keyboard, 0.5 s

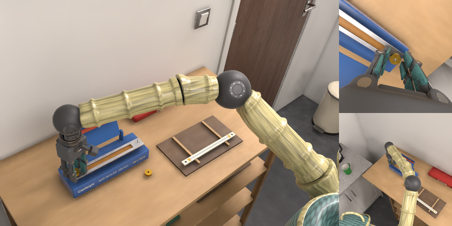R -219 953 720, -1 100 0, -53 0 -85, 36. Base. Camera 1054, 6 68 73, 100 -9 0

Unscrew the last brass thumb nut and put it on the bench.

> e58
